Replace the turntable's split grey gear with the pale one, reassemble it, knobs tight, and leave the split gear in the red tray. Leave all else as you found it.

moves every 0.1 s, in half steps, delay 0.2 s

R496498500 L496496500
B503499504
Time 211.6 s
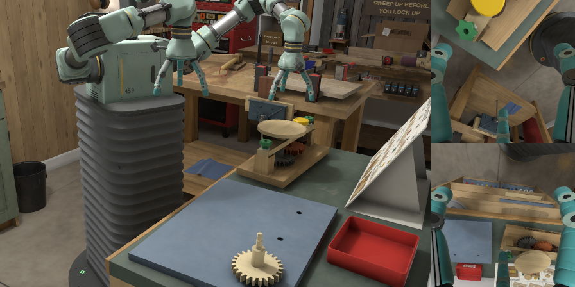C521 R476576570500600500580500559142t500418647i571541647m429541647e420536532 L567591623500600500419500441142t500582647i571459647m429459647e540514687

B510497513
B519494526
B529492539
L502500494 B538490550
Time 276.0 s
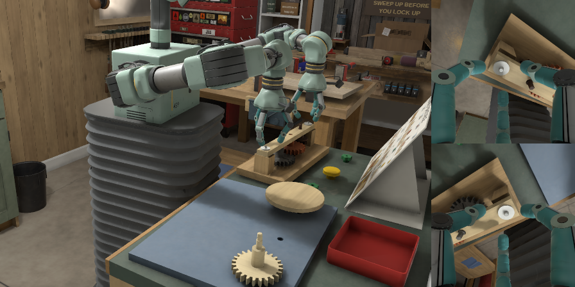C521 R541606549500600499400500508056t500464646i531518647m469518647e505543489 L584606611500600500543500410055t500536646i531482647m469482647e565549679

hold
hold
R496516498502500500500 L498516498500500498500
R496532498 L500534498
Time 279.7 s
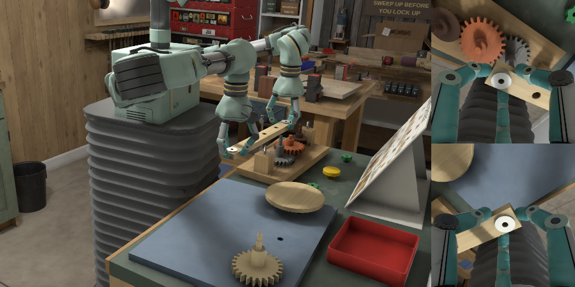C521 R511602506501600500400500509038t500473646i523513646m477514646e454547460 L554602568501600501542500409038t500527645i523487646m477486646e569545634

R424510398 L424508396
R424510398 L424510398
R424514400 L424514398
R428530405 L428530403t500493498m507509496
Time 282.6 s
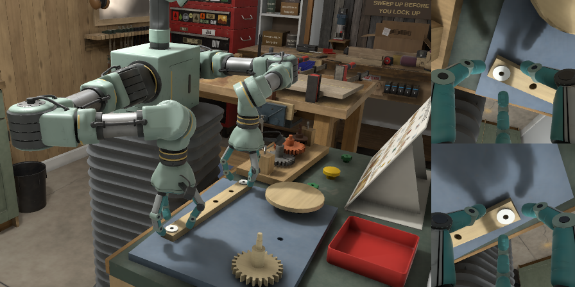C521 R480623463501600500400501506058t500464646i533519646m468518646e411569460 L524623525500600500538500408057t500536646i532482646m469482646e554558590

R556460619e590440484 L564420597500536500500
R563472629500502502500t500499500 L574442611500542502500
R563480633 L580464618500544502500
R563482635 L582480622500546500500
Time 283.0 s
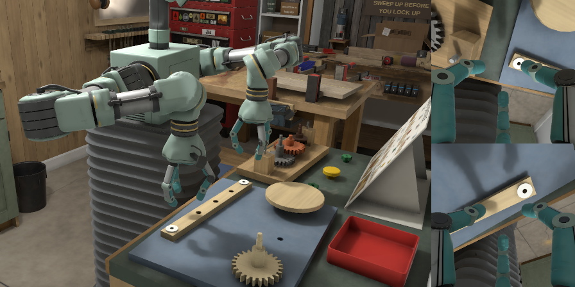C521 R488613477501600500400501505058t500464646i532519646m468518646e423561457 L533607537500600500523499403057t500537647i532482646m468482646e561547605

R563484635 L583490624500548500500e541494629
R563484635 L583496624502548500500
R565484635 L583498624502548500500
R565484637502502500500 L583500624500548500500
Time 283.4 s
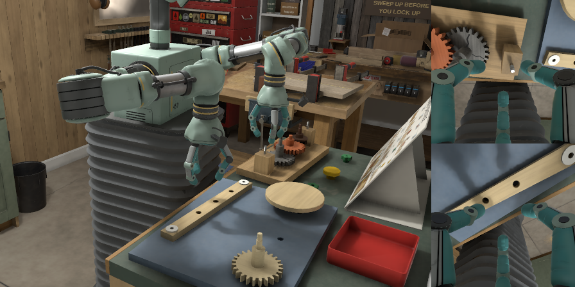C521 R498611498500600499400500506058t500463646i532519646m468518646e445552457 L546604556500600499497499400057t500536647i532482646m468482646e568545627

R565484637e659464551 L583500624500548500500
R565484637 L583500624500548500500
R563484635 L580500622500546500500
R563484635502502498500 L576500618500544500500
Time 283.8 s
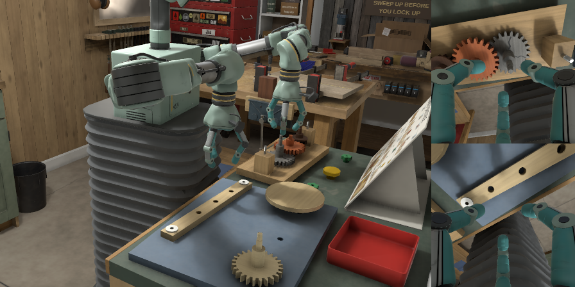C521 R509608519499600500400499507058t500463646i532519646m468518646e471545465 L560604576499600499470499405057t500536647i532482646m468482646e570544649

R563484633 L566500601500540498500
R561484629 L552500581500532498500
R554486615 L533498551502520498500
R544486595 L515498526502510500500
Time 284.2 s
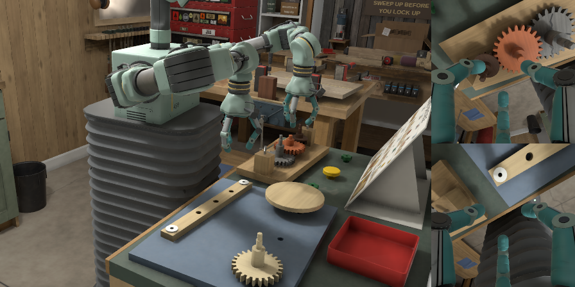C521 R520606541500600500400500508058t500463646i532519646m468518646e494542479 L572605594499600499448499414057t500536647i532482646m468482646e567545666

R527490561
hold
hold
R498498502500500500500
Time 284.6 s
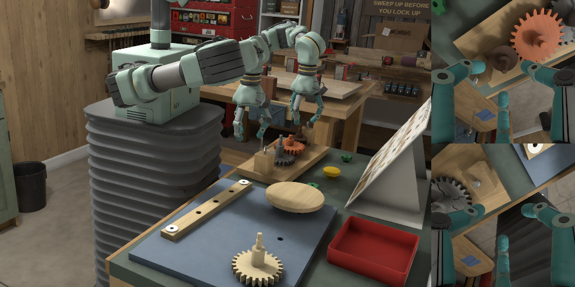C521 R527604556500600500400500508058t500463646i532519646m468518646e504541490 L576605599499600499443499418057t500536647i532482646m468482646e567545669

hold
hold
hold
L498514498t500495500i496502501m504502501
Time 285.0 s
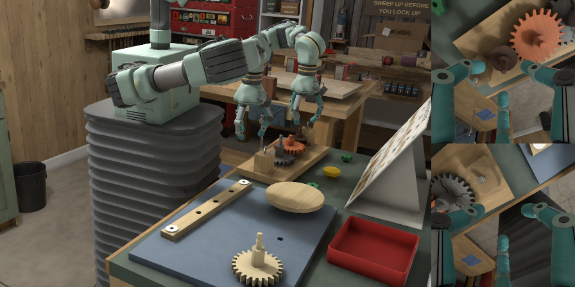C521 R527604556500600500400500508058t500463646i532519646m468518646e505541490 L575605599499600500443499418057t500536647i532482646m468482646e567544669

L498532496500500498500
R496498498 L496550496t500495500i496502500m504502500
L496558498t500496499i496503499m504502499
L496554500t500489497i487508495m513508495
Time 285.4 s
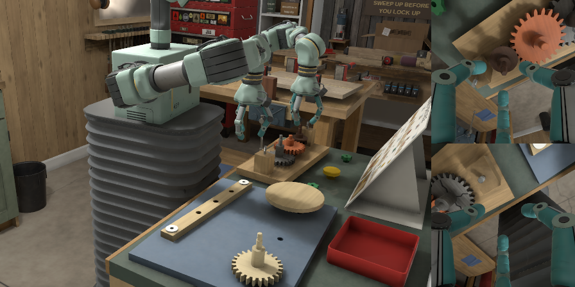C521 R527604556500600500400500508058t500463646i532519646m468518646e505541490 L576608599500600500443500418050t500532647i529483647m471484647e568547668

L498546500t500496499i495503499m505503499
L498528500t500502501i502499501m498499501
hold
Lt500504501
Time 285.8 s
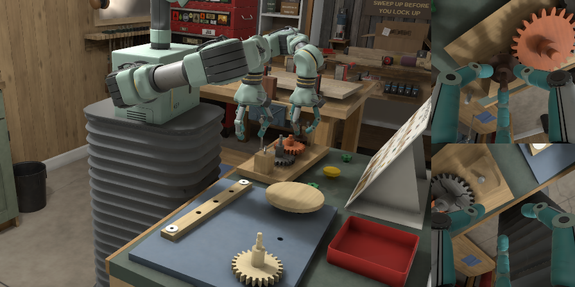C521 R527604556500600500400500508058t500463646i532519646m468518646e504541490 L576617599500600500443500418032t500525645i521488645m479488645e569552668

hold
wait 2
Lt500492500i493504500m507504500
L496498498t500488500i490506500m510506500
Lt500488500i490506500m510506500
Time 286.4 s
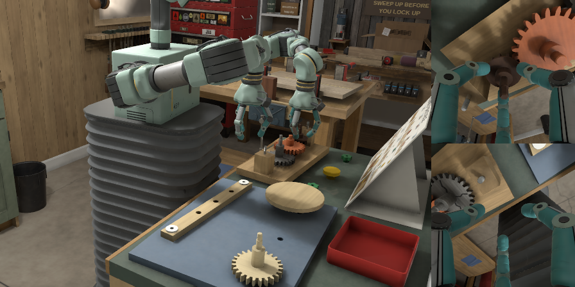C521 R527604556500600500400500508058t500463646i532519646m468518646e504541490 L576618599500600500443500418043t500530647i526485647m474485646e569552668

Lt500497500i497501500m503501500
Lt500491496i488507494m512507494
Lt500480489i475514483m526515483
Lt500470481i465520471m535521470
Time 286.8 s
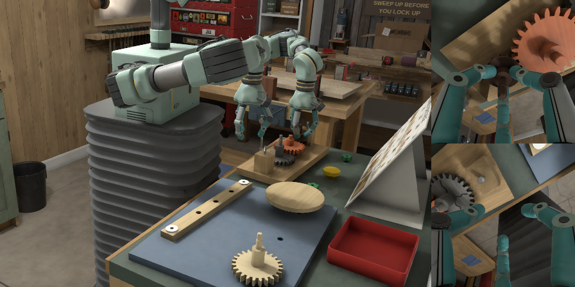C521 R527604556500600500400500508058t500463646i532519646m468518646e504541490 L575618598500600500443500418024t500519647i517490647m482490647e569552668

Lt500476486i472516479m529517478
L498492500t500480489i476513484m525515483
L498484500
L498480500
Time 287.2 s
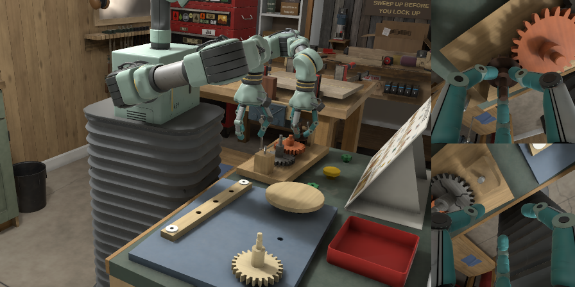C521 R527604556500600500400500508058t500463646i532519646m468518646e504541490 L575618598500600500443500418019t500517645i515492645m485491645e569552668

L498484500502500500500
hold
hold
hold
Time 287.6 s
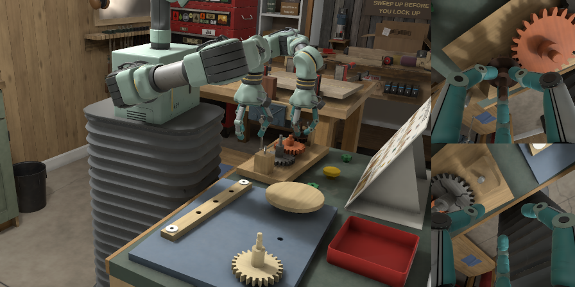C521 R527604556500600500400500508058t500463646i532519646m468518646e504541490 L575616598500600500443500418019t500517646i515492645m484491646e569551668

L498470500
L498444500
L506416494
L516412488m524516483
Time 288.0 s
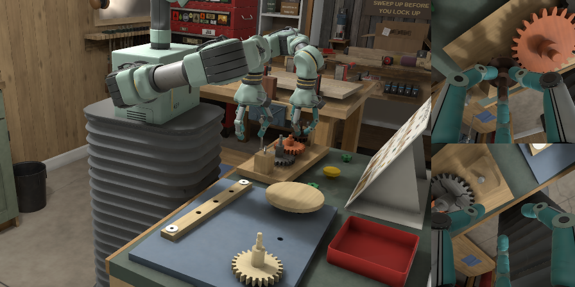C521 R527604556500600500400500508058t500463646i532519646m468518646e504541490 L576614598500600500443500418019t500517646i515492645m484491646e568549668

L537440473
L559478461
L573514453
L579532450
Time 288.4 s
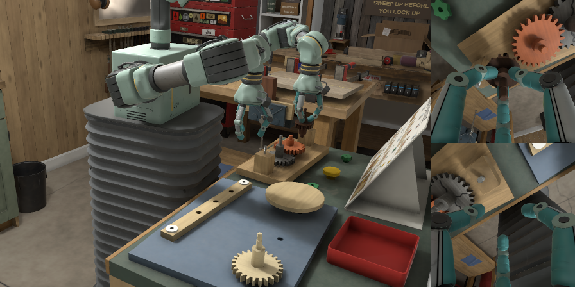C521 R527604556500600500400500508058t500463646i532519646m468518646e504541490 L579603596500600500443500418019t500517646i515492645m484491646e567543664

L581538452
L581540454t500477487i473515481m527518479
L581540454t500475485i470517478m530520476
L583540454t500472482i467518474m533521472
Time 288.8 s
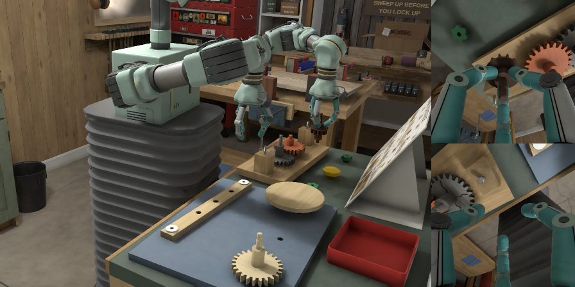C521 R527604556500600500400500508058t500463646i532519646m468518646e504541490 L593608588499600501443500418019t500517646i515492645m484491646e570546653

L583542456
L579544458i468518474
L561546469
R500498502 L540542477
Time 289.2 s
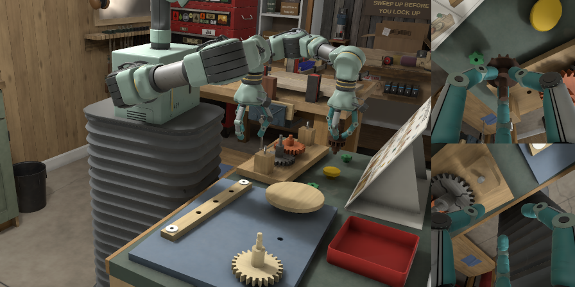C521 R527604556500600500400500508058t500463646i532519646m468518646e504541490 L607615581499600501443500418019t500517645i515492645m484491645e571552640

R516496514 L520528490
R535494529 Lt500475484i470517477m531520475
R559494547 L502504500498502498500t500480489i476514484m525517482
R579496560500502500500 Li477513485m524517483
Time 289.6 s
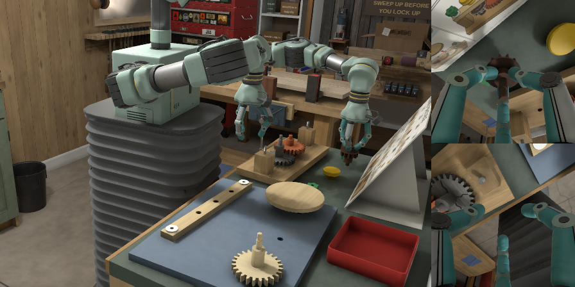C521 R529604557500600500400500508058t500463646i532519646m468518646e506540492 L614621577499600501443500418019t500517645i515492645m484491645e572556634

R593496570
R600498574 Lt500480489
R602498576
R602498576
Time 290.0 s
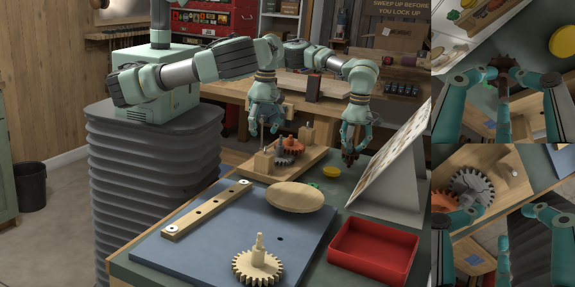C521 R542604566499600500400499509058t500463646i532519646m468518646e514540505 L614622577500600500442500418019t500517645i515492645m484491646e572557634

R595504570
R585510562
R561524545
R537530527
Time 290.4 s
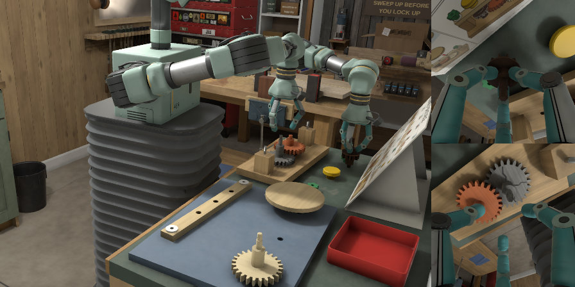C521 R558604578499600500400499509058t500463646i532519646m468518646e522541521 L614622577500600500442500418019t500517645i515492645m484491646e572556634

R516526512
L494496498
hold
hold
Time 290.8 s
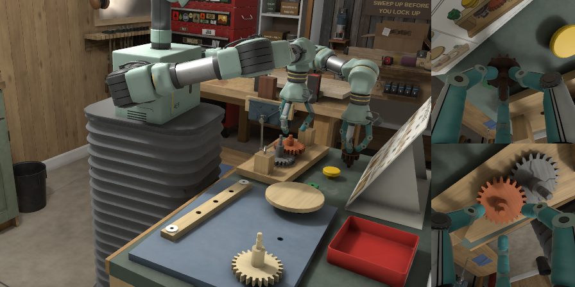C521 R565609583499600500400499509058t500463646i532519646m468518646e524545526 L614622577500600500442500418019t500517645i515492645m484491646e572556634

hold
R496520502500500498500t500503500i497498500m503498500
R496542502t500504500m504498500
R496558500i496498500
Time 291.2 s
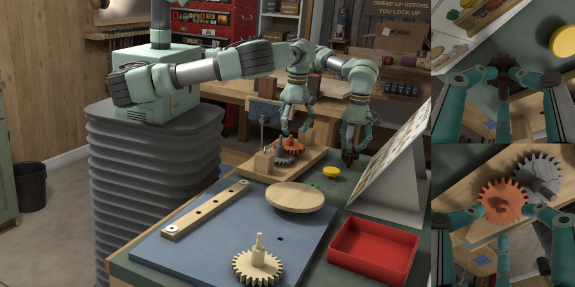C521 R565610584500600500400500509057t500464646i532519646m469518646e524545526 L614622577500600500442500418019t500517645i515492645m484491646e572556634

R496556500t500504500i496498500m504498500
R496538500t500501500i499499500m500500501
Rt500507498i491494497m510494497
Rt500502500i499499500m501499500
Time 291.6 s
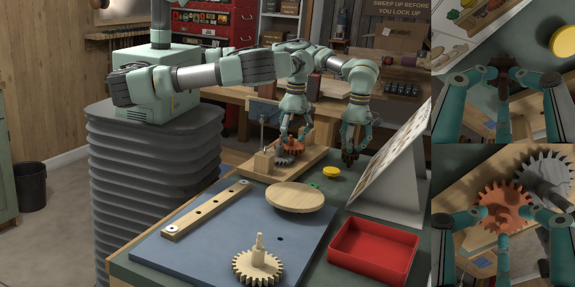C521 R565619584500600500400500509048t500468646i527516646m473516646e526551526 L614622577500600500442500418019t500517645i515492645m484491646e572556634

Rt500507498i490494497m511494496
Rt500498502i503502502m497502502
R498498498
Ri505503502
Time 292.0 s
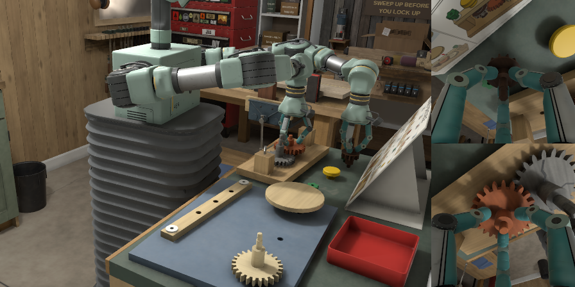C521 R565619584500600500400500509034t500473645i521512645m480512645e526551526 L614622577500600500442500418019t500517645i515492645m484491646e572556634

hold
R498498498
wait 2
Rt500509500i493496500m508495500 Li478514485m524518482
R496498498t500513500i489494500m511493500
Rt500513500i489494500m512493500
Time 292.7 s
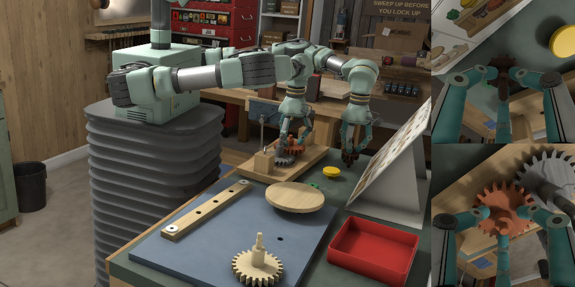C521 R565620584500600500400500509043t500470647i526515647m474515647e526551526 L614622577500600500442500418019t500517645i515492645m484491646e572556634

Rt500504499i496497499m505497498
R496496498t500513493i484490491m517490490
Rt500524486i471483479m529483478
Rt500530481i464480471m535480471
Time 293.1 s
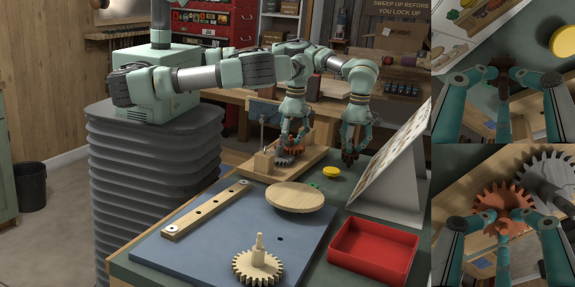C521 R565620584500600500400500509023t500481647i518510647m484509647e526551526 L614622577500600500442500418019t500518645i515492645m484492645e572556634

Rm535480471
R498492500i465480471
R498484500
R498480500
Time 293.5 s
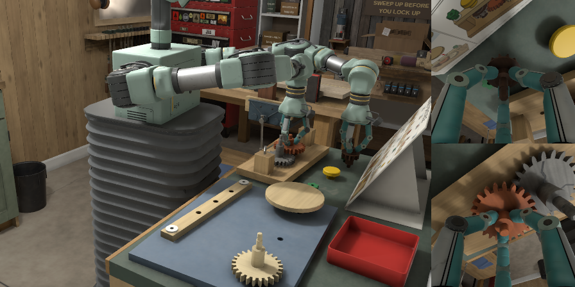C521 R565620583500600500400500509019t500484645i516509646m485508646e526551526 L614622577500600500442500418019t500518645i515492645m484492645e572556634

hold
hold
hold
hold
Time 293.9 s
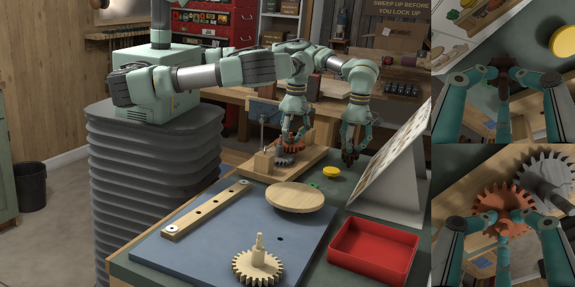C521 R565618584500600500400500509019t500484645i516509646m485508646e526550526 L614622577500600500442500418019t500518645i515492645m484492645e572556634

hold
hold
R496496500 Lt499479489i478513486
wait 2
R496470500
R494440496
R492404484
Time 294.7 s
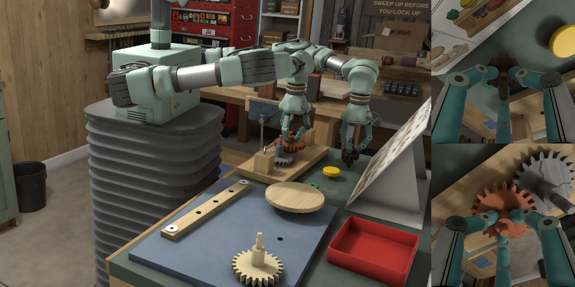C521 R565617584500600500400500509019t500484645i516509646m485508646e525549526 L614622577500600500442500418019t500518646i515492645m484492645e572556634

R489388464
R483400428
R476424396502500500500
R471456371
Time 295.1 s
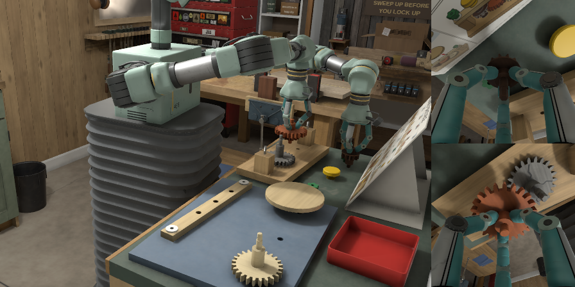C521 R564601579500600500400500509019t500484645i516509646m485508646e521539523 L614622577500600500442500418019t500518646i515492645m484492645e572556634

R469482359
R467500355
R467510355
R467514355
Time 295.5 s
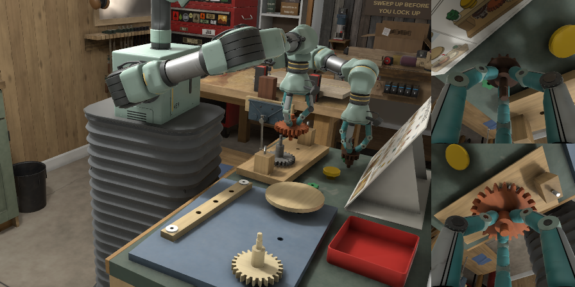C521 R560597558501600501400501509019t500484645i516509646m485508646e512536505 L614622577500600500442500418019t500518646i515492645m484492645e572556634

R467516355
R467518355t500527483m536481471 Lt499479488i479513487
R467518355
R467518355
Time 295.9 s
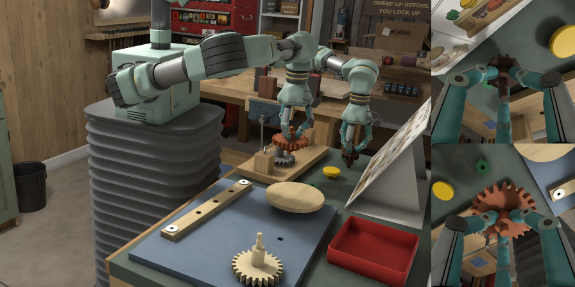C521 R555600534500600501400500509019t500484645i516509646m485508646e501538488 L614622577500600500442500418019t500518646i515492645m484492645e572556634

R469518355
R467518355
R469518355
R467518355
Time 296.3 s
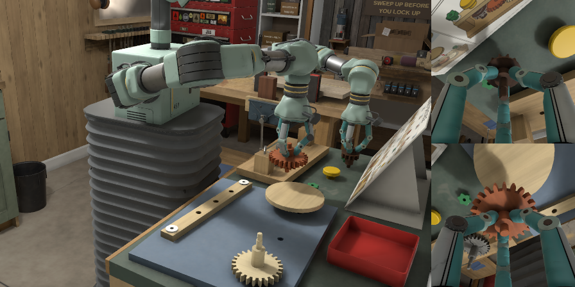C521 R550603507500600501400500509019t500484645i516509646m485509646e488541476 L614622577500600500442500418019t500518646i515492645m484492645e572556634

R469518357
R469524359
R469532363
R471546371i464480470
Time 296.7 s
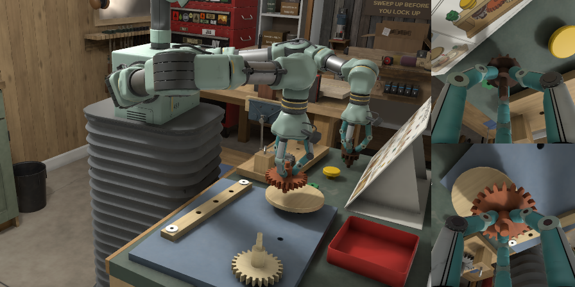C521 R546607487500600501400500509019t500484645i516509646m485509646e477544468 L614622577500600500442500418019t500518646i515492645m484492645e572556634

R474556383
R478556408
R485548436
R489530464
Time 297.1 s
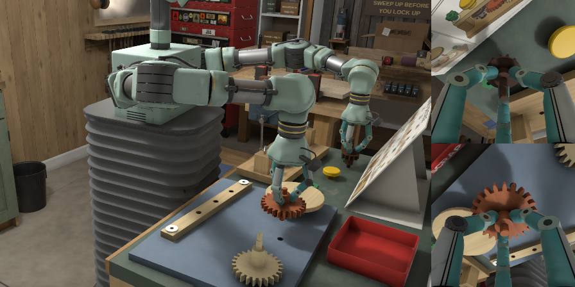C521 R542615467500600501400500509019t500484645i516509646m485509646e471550463 L614622577500600500442500418019t500518646i515492645m484492645e572556634

hold
hold
R498498502
hold
